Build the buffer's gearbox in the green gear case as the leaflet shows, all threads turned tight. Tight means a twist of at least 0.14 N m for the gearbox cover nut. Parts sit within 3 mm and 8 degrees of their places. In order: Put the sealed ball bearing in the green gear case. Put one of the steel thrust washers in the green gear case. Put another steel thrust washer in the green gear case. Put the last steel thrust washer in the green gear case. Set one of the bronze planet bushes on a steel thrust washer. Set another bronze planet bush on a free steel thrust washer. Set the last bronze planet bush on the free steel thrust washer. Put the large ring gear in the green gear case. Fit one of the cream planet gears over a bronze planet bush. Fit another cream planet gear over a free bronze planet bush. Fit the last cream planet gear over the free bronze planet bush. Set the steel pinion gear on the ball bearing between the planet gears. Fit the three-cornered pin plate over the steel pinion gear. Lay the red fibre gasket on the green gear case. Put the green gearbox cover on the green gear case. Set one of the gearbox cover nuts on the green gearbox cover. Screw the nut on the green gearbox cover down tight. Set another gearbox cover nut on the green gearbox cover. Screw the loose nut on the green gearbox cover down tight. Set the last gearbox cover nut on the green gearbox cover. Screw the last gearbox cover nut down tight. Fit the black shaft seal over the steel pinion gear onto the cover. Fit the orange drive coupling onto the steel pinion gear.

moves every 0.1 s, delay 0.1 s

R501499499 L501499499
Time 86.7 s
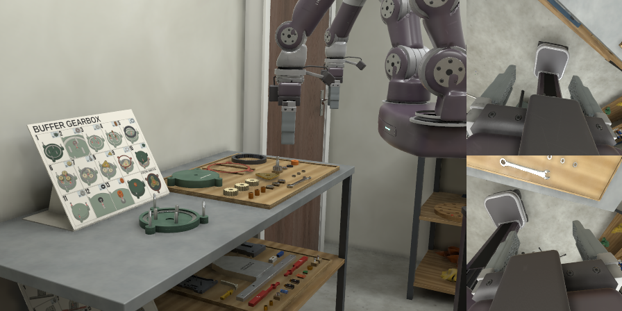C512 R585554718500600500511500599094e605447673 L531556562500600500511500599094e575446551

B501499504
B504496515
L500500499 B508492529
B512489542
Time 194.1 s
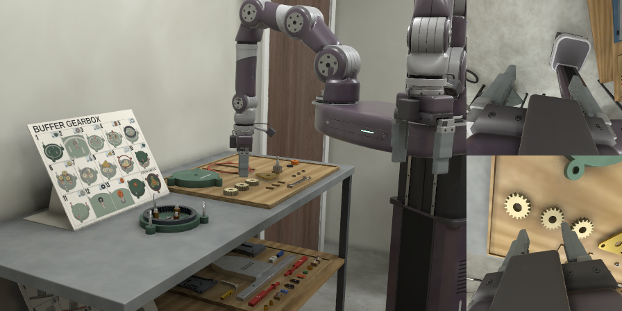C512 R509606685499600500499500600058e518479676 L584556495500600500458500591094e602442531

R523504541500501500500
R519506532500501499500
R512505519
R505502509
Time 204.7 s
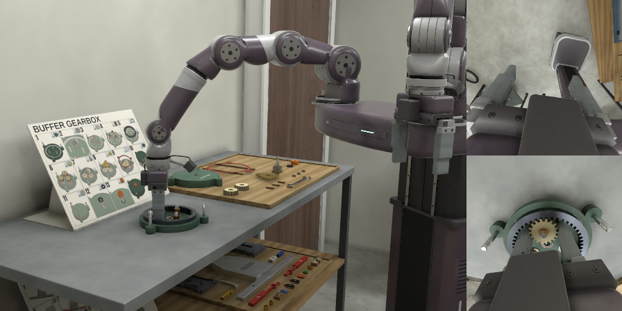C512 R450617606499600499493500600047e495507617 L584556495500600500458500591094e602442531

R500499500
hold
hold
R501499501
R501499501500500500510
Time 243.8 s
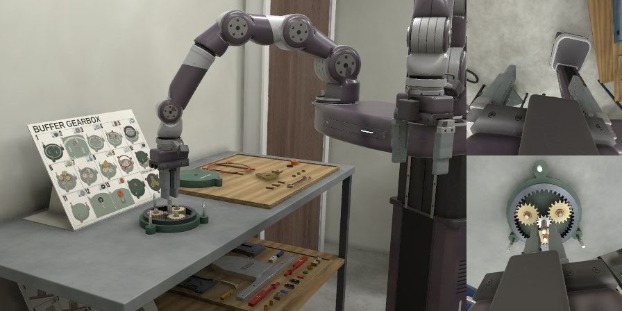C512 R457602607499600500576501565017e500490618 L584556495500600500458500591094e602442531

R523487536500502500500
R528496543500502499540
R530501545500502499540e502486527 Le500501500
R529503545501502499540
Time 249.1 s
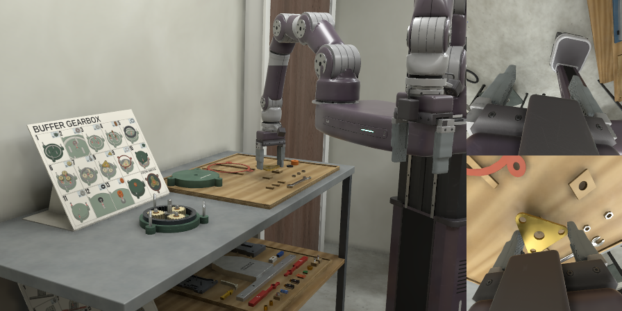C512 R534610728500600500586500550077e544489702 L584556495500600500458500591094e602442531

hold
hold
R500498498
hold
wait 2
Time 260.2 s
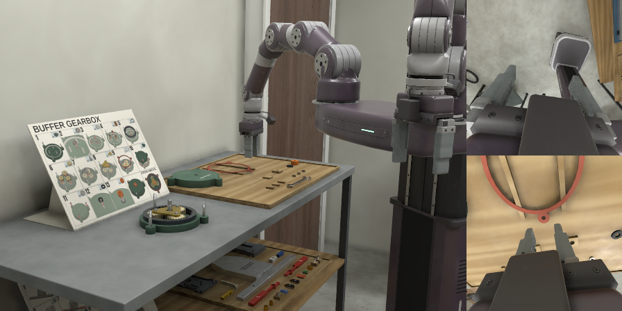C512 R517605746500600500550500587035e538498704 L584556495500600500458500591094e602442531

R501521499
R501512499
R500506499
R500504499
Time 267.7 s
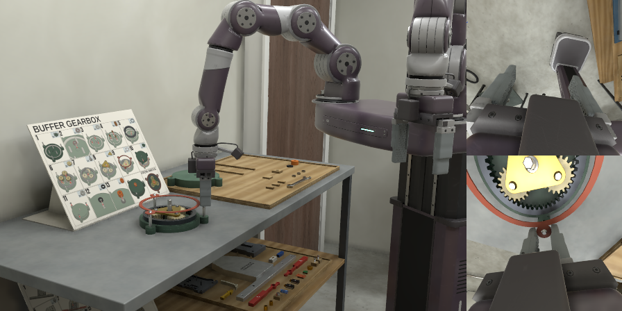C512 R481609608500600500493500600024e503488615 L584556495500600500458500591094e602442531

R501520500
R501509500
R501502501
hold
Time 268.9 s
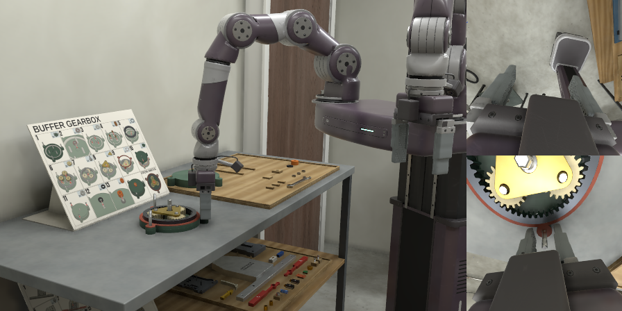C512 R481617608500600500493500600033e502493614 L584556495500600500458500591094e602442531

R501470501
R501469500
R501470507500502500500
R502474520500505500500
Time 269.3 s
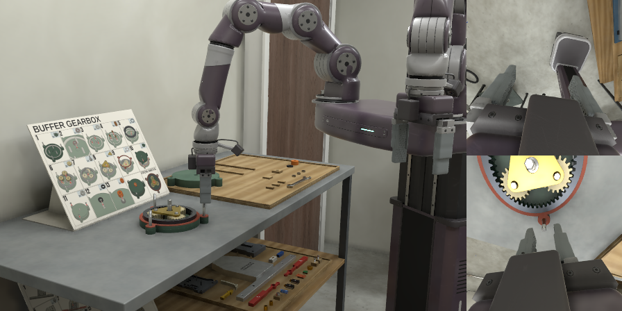C512 R481604608499600500494500600033e505483615 L584556495500600500458500591094e602442531

R503481534500508500500
R504490544500509500500
R505497549500508499514
R505500551501508499500
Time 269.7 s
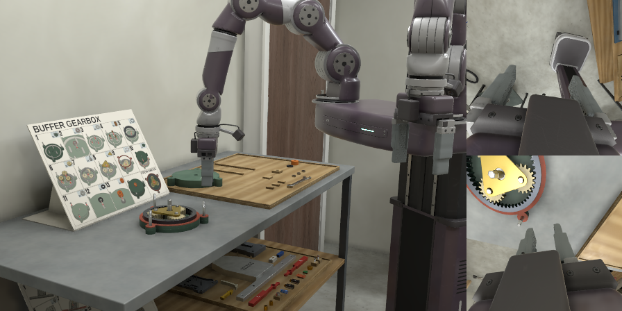C512 R482597624499600499505501600033e507475625 L584556495500600501458500591094e602442531

R504501550501509500500
R505501550501509500500
R505501550501509500500
R505501551501509500500
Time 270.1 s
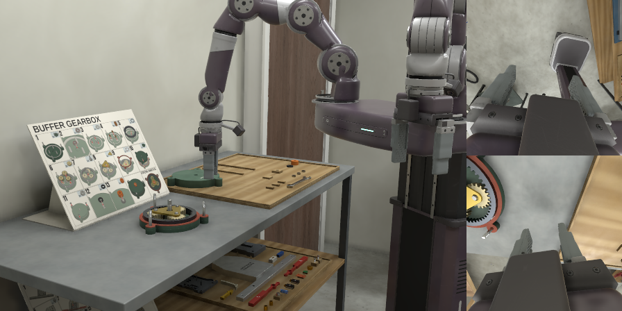C512 R484598646500600499519501598047e507475641 L584556495500600501458500591094e602442531

R504501550501508500500
R504501550501508500500
R505501550501509500500
R505501550501509500500
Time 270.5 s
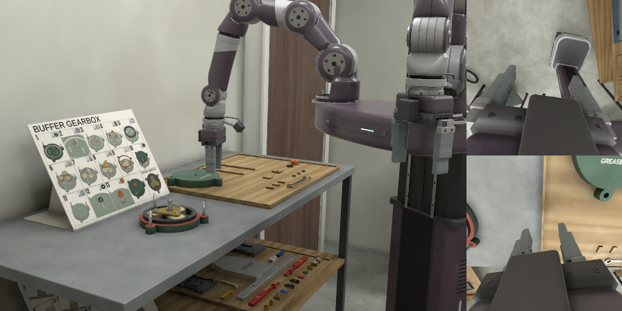C512 R485598668500600500531501595047e510476657 L584556495500600500458500591094e602442531

R505502551501509500500
R504503550501509500500
R504504544501508500500
R503505534501508500500
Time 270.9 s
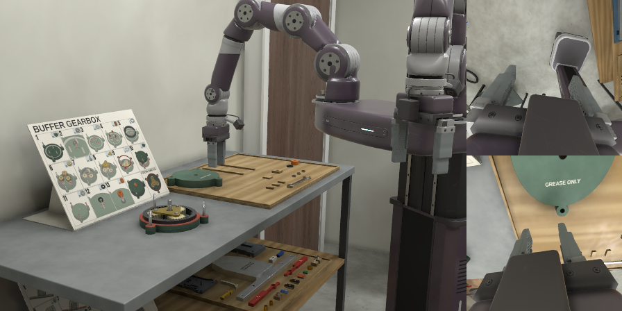C512 R487599690500600499544501590047e514480671 L584556495500600500458500591094e602442531

R503505521501507500500
R501502509
hold
hold
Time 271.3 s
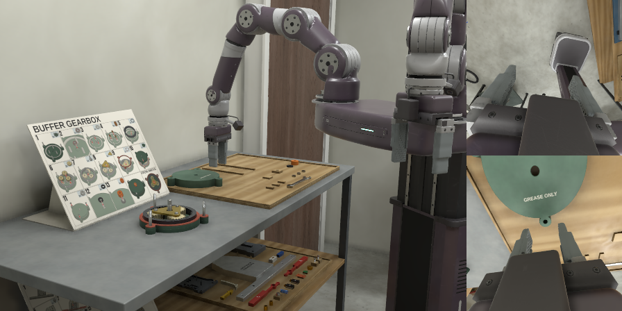C512 R487601698500600500551500586047e515483677 L584556495500600500458500591094e602442531

R501499499500500500500
hold
hold
R501508500
R502518500501499501500
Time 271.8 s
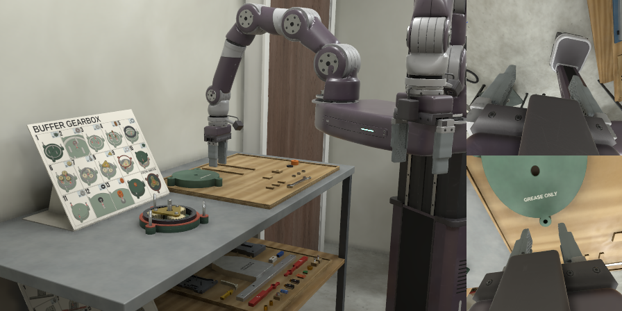C512 R487601697500600500551500586047e515483677 L584556495500600500458500591094e602442531

R503521500501499502500
R503521500
R502524500501500501500
R502526499
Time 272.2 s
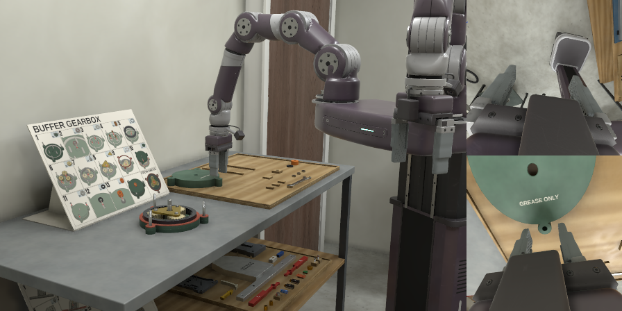C512 R488610698498600501550500587047e514490679 L584556495500600500458500591094e602442531

R501499500500500500500
hold
R500499500
hold
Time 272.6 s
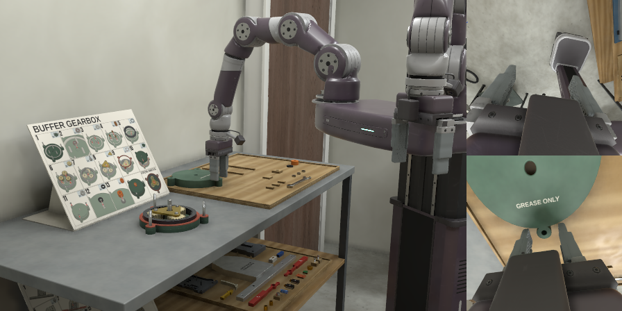C512 R488613698498600501550500587047e513493679 L584556495500600500458500591094e602442531

hold
R500497500
R500488500
R501478499
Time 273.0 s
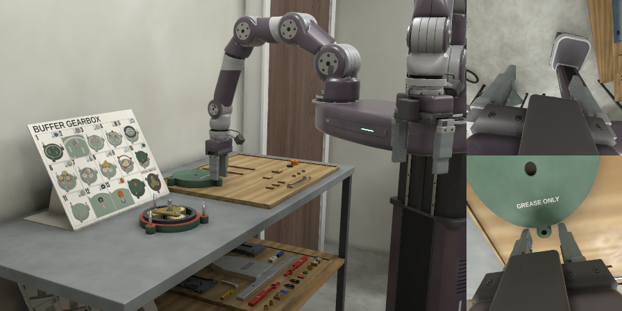C512 R488612698498600501550500587047e513492679 L584556495500600500458500591094e602442531

R501473499
R501474499
R502484499
hold
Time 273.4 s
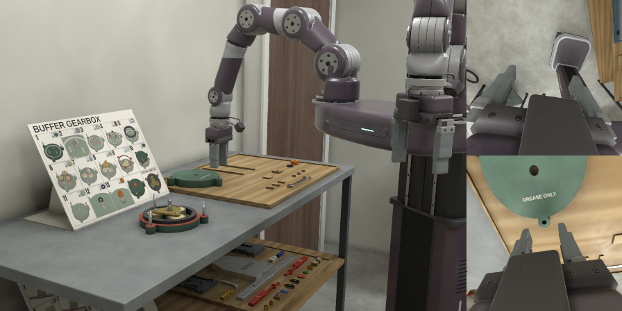C512 R488601698498600501550500587047e516484677 L584556495500600500458500591094e602442531

hold
hold
R500508499
R501517499
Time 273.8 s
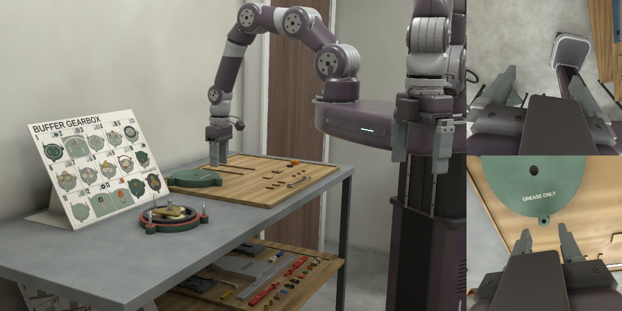C512 R488601698498600501550500587047e516483677 L584556495500600500458500591094e602442531

R501521500
R501522500501500501500
R501524499
R501525499
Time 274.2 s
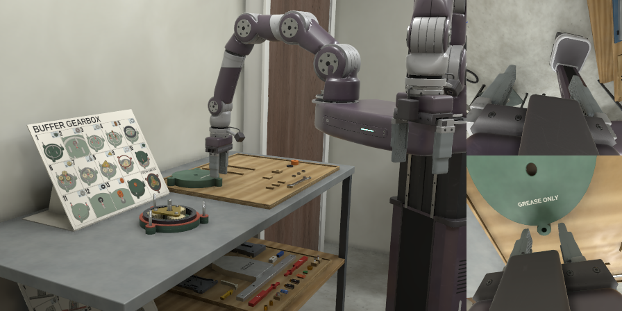C512 R488611698498600501550500587047e514490679 L584556495500600500458500591094e602442531

R500518500
R500509500
hold
R501501499
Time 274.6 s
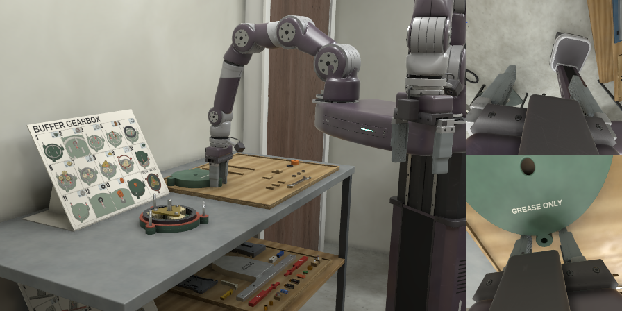C512 R488619698498600502550500587047e512497680 L584556495500600500458500591094e602442531

hold
R501499499500500500460
R501499500500500500460
R500499500500500500460
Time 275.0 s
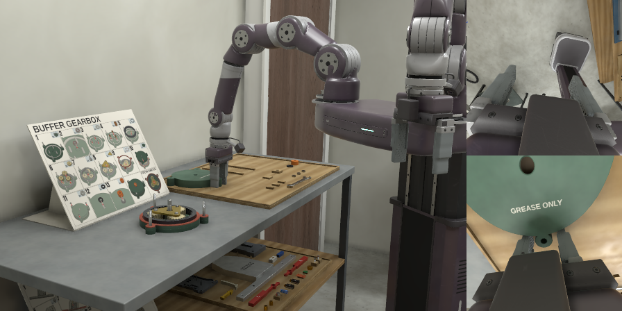C512 R488619698498600502550500587027e512498680 L584556495500600500458500591094e602442531

R500499500500500500490
R500496500500500500490
R500491500500500500490
R500481500
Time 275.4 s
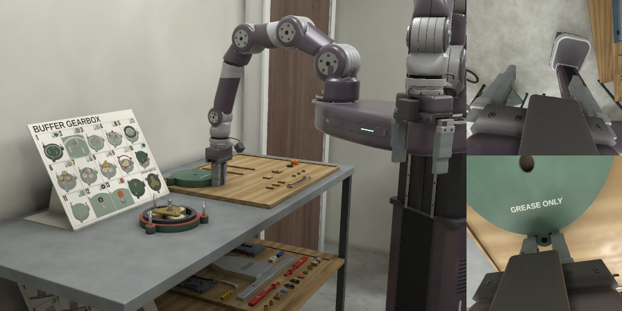C512 R488618698499600501550500587026e512498680 L584556495500600500458500591094e602442531

R500469500
R501467499
R501482499
R500494500
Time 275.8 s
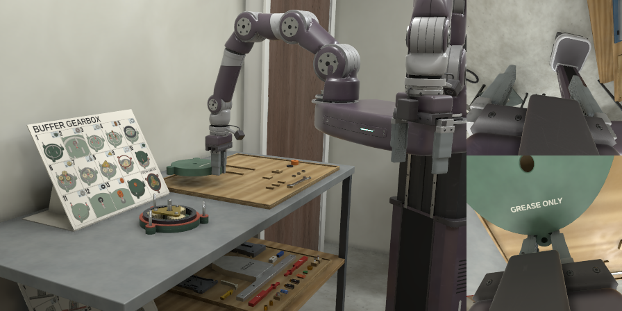C512 R488608697499600501550500587026e514488678 L584556495500600500458500591094e602442531

hold
hold
R507495487502496503500
R514493473502493503500
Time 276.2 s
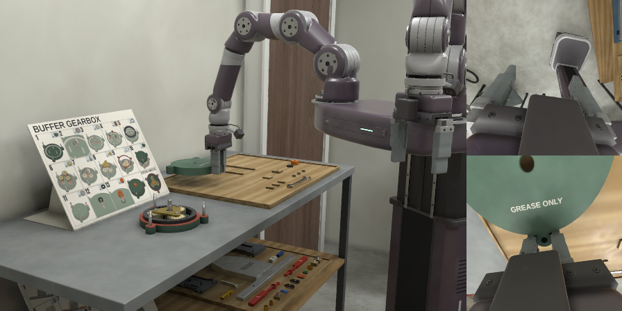C512 R489608696498600501547500588026e514487677 L583556496500600500458500591094e602442531

R519492461501492502500
R520492453500492501500
R517492450500492501500
R514492448500492501500
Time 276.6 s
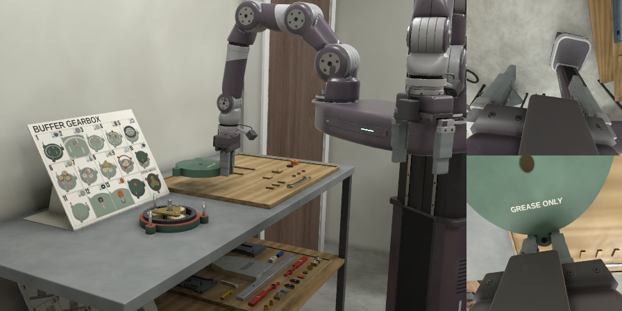C512 R497605676497600502536499593026e514480667 L584556495500600500458500591094e602442531

R510492448500492500500
R505492448500492500500e488491463 Le500501500
R499491446500492501500e491492457
R495491446500492501500e504495453 Le501500501
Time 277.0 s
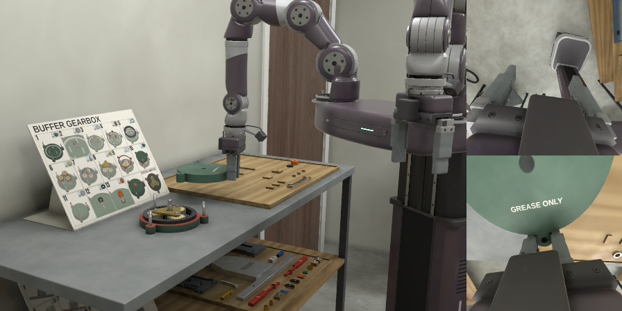C512 R500603656497600501525499597026e510477656 L584556495500600500458500591094e602442531

R491491447500491501500e513497454 Le500499500
R487490448500491501500e511497456 Le500498499
R481489450501492502500e508498458 Le500498499
R477490451501492503500e502498463
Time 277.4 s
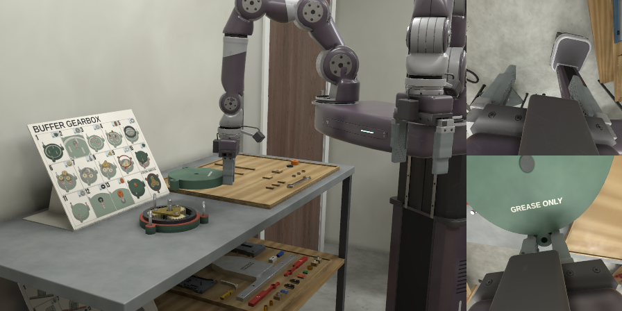C512 R495600633498600501512500599026e511475636 L584556495500600500458500591094e602442532

R475492452500492503500e499500467
R473494456499492503500e498506473
R476497464499492503500e498508480 Le501500501
R481499474499492503500
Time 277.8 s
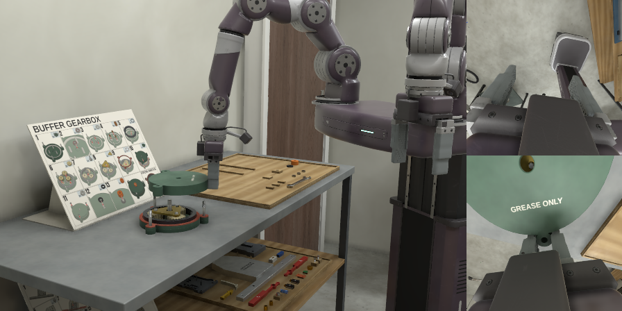C512 R484598613498600501499499600026e511476620 L583556495500600500458500591094e602442531

R489499486
hold
hold
hold
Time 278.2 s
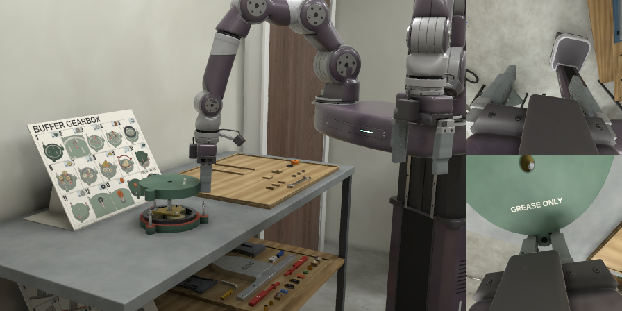C512 R481599608497600500494500600026e510478616 L584556495500600500458500591094e602442531

hold
hold
R500509500499499501500
R500519500
R499515501
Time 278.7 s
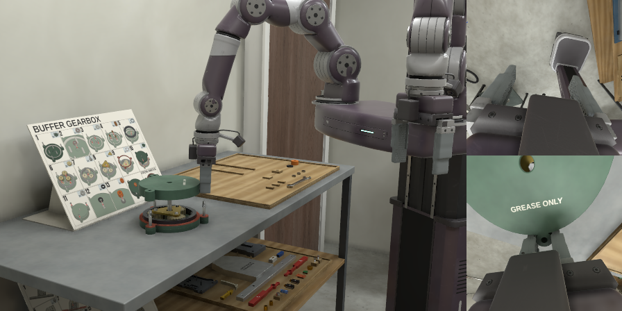C512 R481600607497600500493500600026e509480616 L584556495500600500458500591094e602442531

R499506501
R501501501
R501499501
R500499500
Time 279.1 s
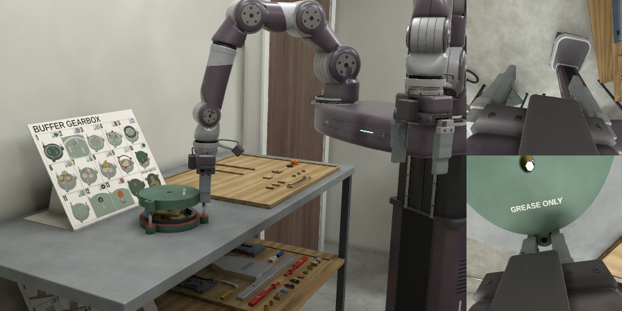C512 R480606608497600499493500600026e507484616 L583556495500600500458500591094e602442531

R500500500
R500501500
R500501500
R500500501
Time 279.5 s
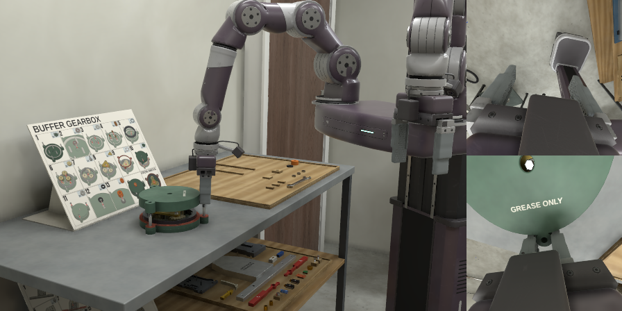C512 R480607607498600499493500600026e507485616 L584556495500600500458500591094e602442531

hold
hold
R500497500
hold
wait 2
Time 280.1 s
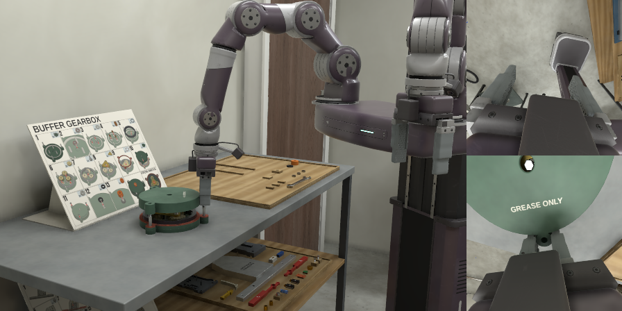C512 R480608608497600499493500600026e507485616 L584556495500600500458500591094e602442531

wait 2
R500511501
R500524501
R500520500
R500509500
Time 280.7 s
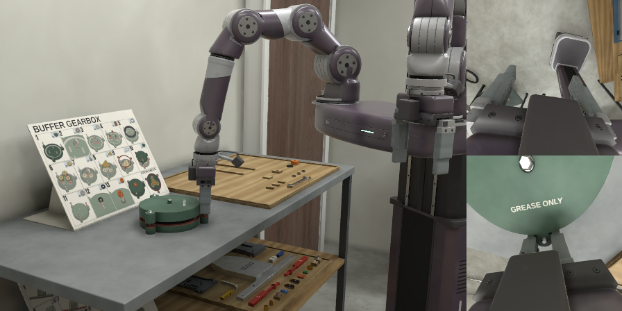C512 R480615608498600500493500600026e504492615 L583556495500600500458500591094e602442531

hold
hold
hold
hold
hold
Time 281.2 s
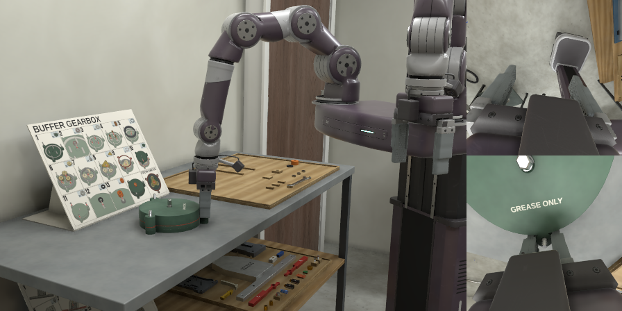C512 R480616608497600500493500600026e504493615 L584556495500600500458500591094e602442531

R500500500499500499518
hold
R501500501
hold
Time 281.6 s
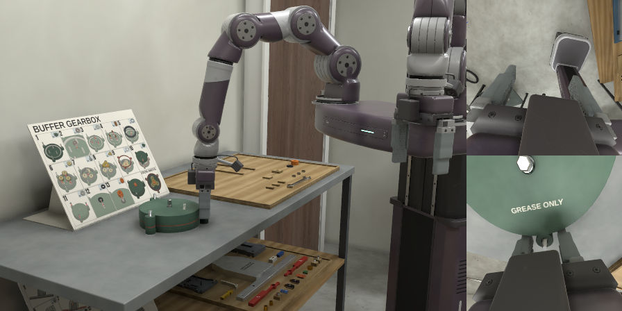C512 R480616607498600499493501600044e504493615 L584556495500600500458500591094e602442531

R501498501
R501490501
R501481501
R501477500
R503477502
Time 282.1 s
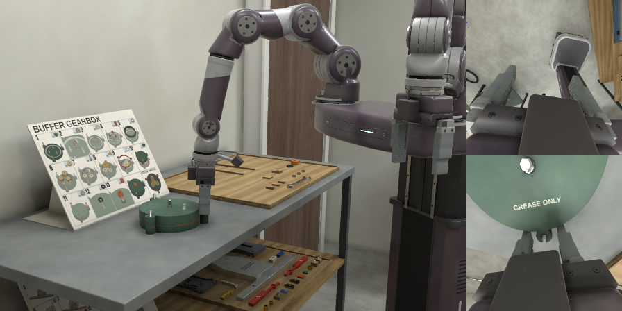C512 R480612608498600499493501600044e505489616 L584556495500600500458500591094e602442531

R509477513500498500500
R516479526500496500500
R522486537500496499500
R527494544501496499480
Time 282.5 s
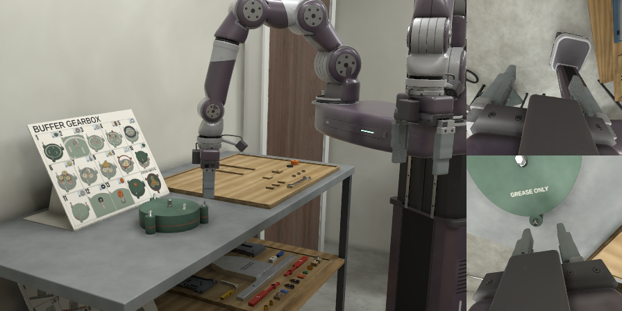C512 R485601615497600499490501599044e510478623 L584556495500600501458500591094e602442531

R529500546501496499500
R529502547500497500500
R529502547500497500500
R530502547501496499500
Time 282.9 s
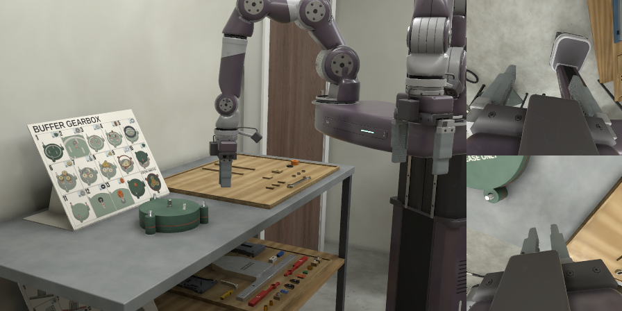C512 R495601633498600499485501599024e513476634 L584556495500600501458500591094e602442531

R530502546501496499500
R530503546501496500500
R531503547501496500500
R531503547501496499500
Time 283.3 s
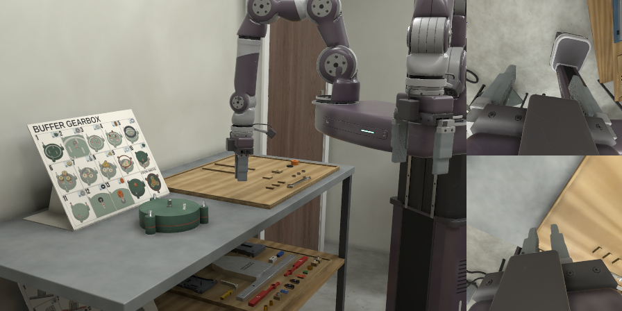C512 R509602656498600499478501598024e526477654 L584556495500600501458500591094e602442531

R530503546501496499500
R530503546501496499500
R530503547501496500500
R531503547501496500500e526506530 Le500499500
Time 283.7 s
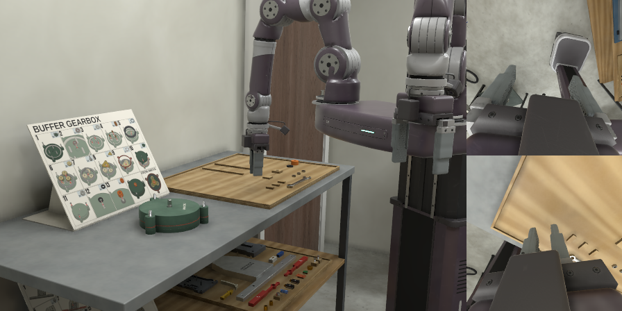C512 R521603677499600499472501596024e536478669 L584556495500600501458500591094e602442531

R530502546501497499500e525506527 Le500498500
R529502546501496499500
R529502547501496499500
R529503546501496499500
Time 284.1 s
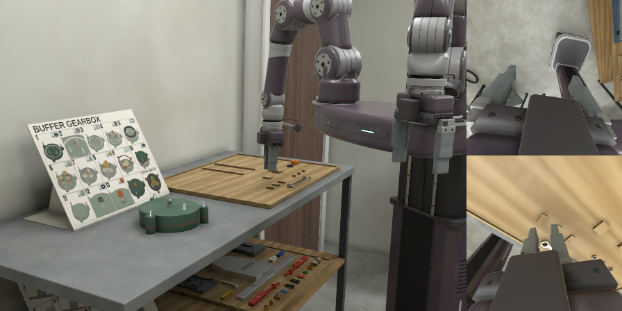C512 R534604697498600498466501594024e547481680 L584556495500600500458500591094e601442531

R528502546501496499500
R528502547501496499500
R529502546501497499500
R529502546502497499500
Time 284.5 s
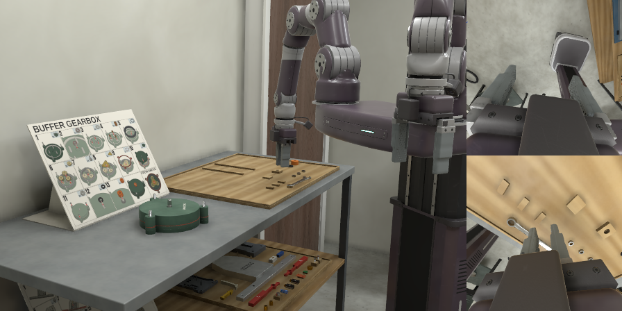C512 R544605715499600498461501592024e554484688 L584556495500600500458500591094e601442531

R528503546502496499500
R527504545501496499500
R523505537501496499500
R516506526501496499500
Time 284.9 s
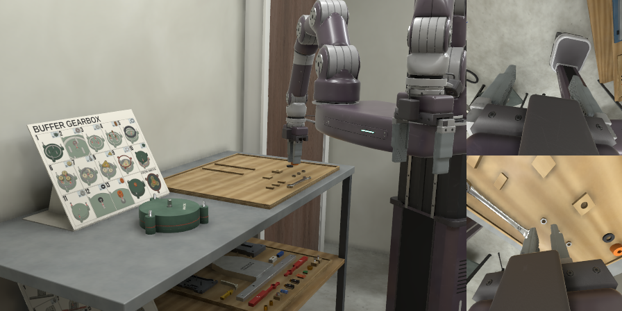C512 R557606735499600499456500590024e563491697 L584556495500600500458500591094e601442531

R508504514
R503501504
hold
hold
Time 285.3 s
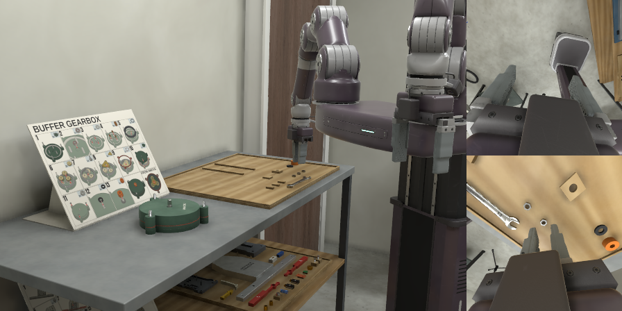C512 R561608743500600499453500588024e565496701 L584556496500600500458500591094e601442531

hold
hold
R499500499
R499500498
hold
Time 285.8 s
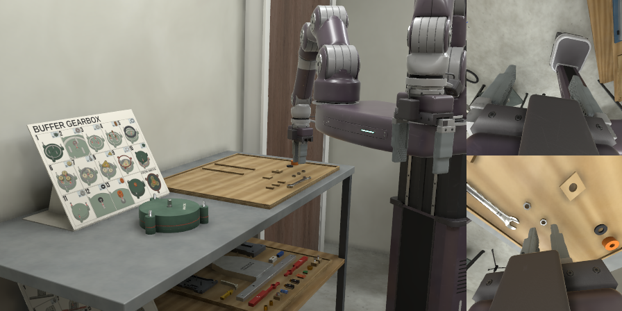C512 R561608743500600500453500588024e565496701 L584556495500600500458500591094e601442531

hold
hold
R500512499500498500500
R500524498500496500500
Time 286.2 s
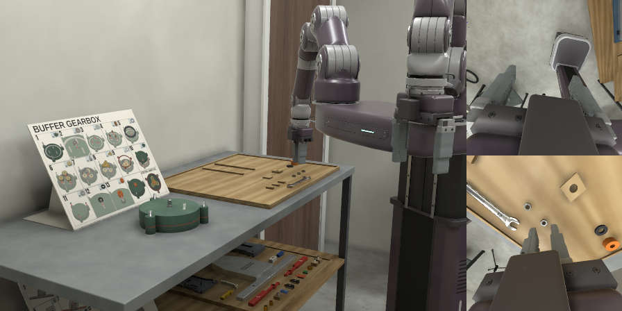C512 R561609743500600500453500588024e565496701 L584556495500600500458500591094e601442531

R500521498
R500512499
R500507499
R500505499
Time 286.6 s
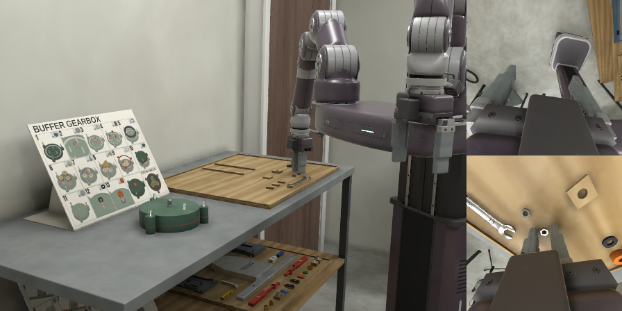C512 R561617742500600500450500587024e565503702 L584556496500600500458500591094e601442531

hold
R500500499
R500500499500500500484
hold
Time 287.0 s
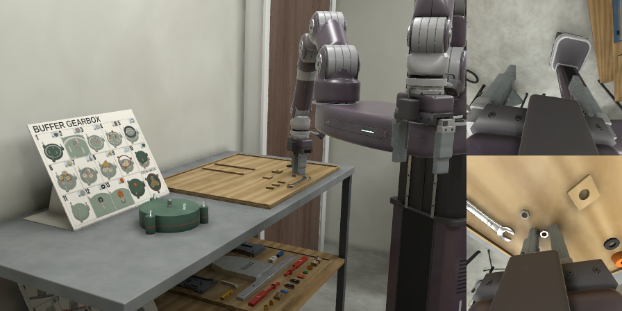C512 R561619742500600500450500587012e565504703 L584556495500600500458500591094e601442531

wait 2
R500498499
R500494499
R500489499
R500483499
